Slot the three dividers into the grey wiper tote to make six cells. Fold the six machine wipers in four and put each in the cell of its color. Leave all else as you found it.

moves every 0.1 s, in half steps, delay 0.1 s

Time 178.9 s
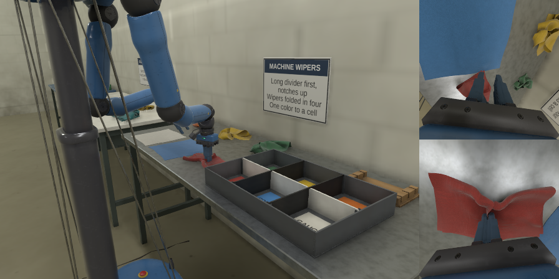C516 R492624586500600500418500557002e463546514 L464597624549587506580452536024e380548563

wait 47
R500500500500500500493
R500500500500500500493
R500500500500500500493
hold
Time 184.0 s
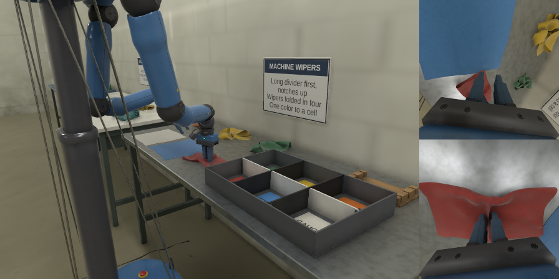C516 R492624586500600500418500557014e463546514 L464597624549587506580452536024e380548563

R500500500500500500495
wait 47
R500500500500500500527
hold
hold
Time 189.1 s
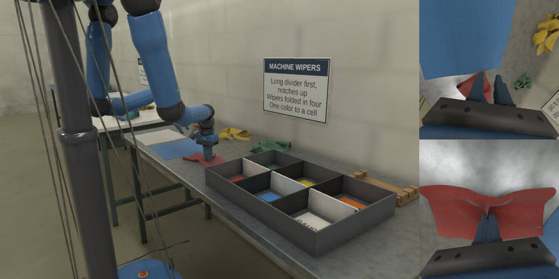C516 R492624586500600500418500557003e463546514 L464597624549587506580452536024e380548563

hold
hold
hold
hold
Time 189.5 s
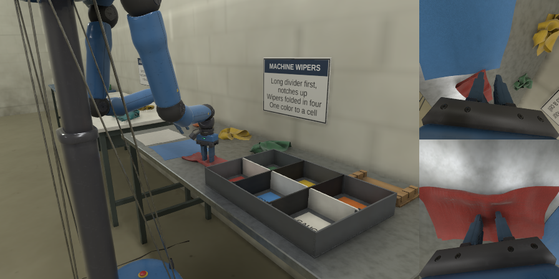C516 R492624586500600500418500557030e463546514 L464597624549587506580452536024e380548563

hold
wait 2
R499492498500500500524
R497484497
R497478497
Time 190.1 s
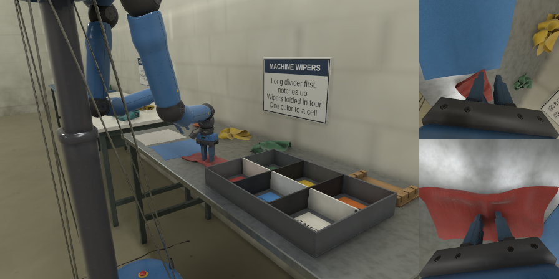C516 R492622585500600500418500557036e462546513 L464597625549587506580452536024e380548563

R499476498
R500484500
R500494500
hold
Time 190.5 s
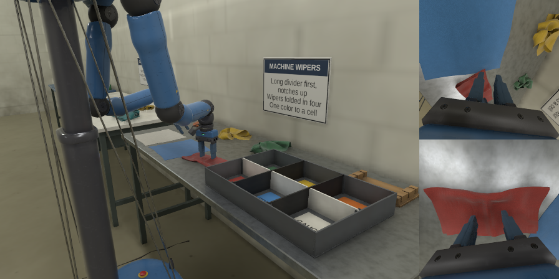C516 R492619585500600500418500557054e462546512 L464597624549587506580452536024e380548563

hold
R500502500500502500504
R500504500501506502500
R503508500501510502500
R503510500500514500500
R500510500500514500500
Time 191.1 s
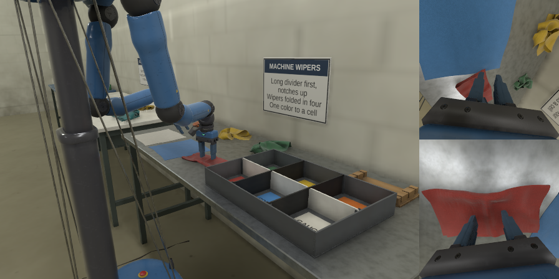C516 R492620585499600500420499560054e462546512 L464597624549587506580452536024e380548563

R500510500500514500500
R500508500500512500500
R500506500500508500500
hold
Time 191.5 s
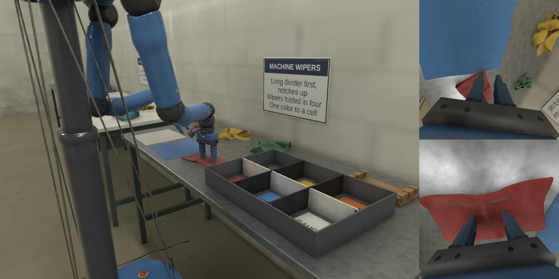C516 R492622585500600500427500568058e463546513 L464597624549587506580452536024e380548563

hold
hold
R500502500
R500506500
R500508500
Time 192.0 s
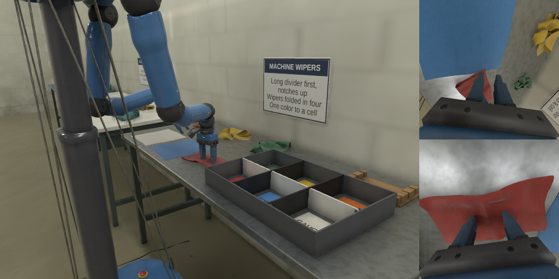C516 R492623585499600500428500569058e463546513 L464597624549587506580452536024e380548563

R500508500
R500508500
R499510498
hold
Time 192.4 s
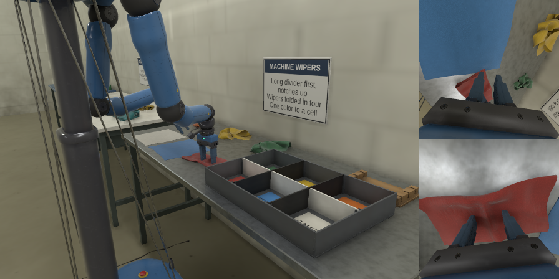C516 R492624585500600500428500569058e463546514 L464597624549587506580452536024e380548563

R500508500
hold
hold
hold
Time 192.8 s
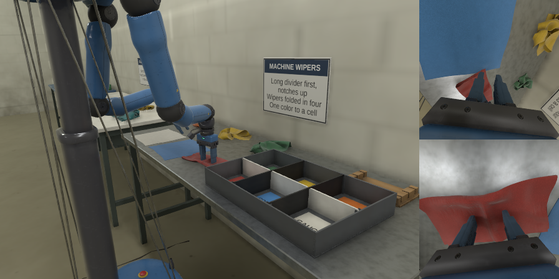C516 R492624585500600500428500569058e463546514 L464597624549587506580452536024e380548563

R500506497501500502495
hold
hold
R499508498500500500495
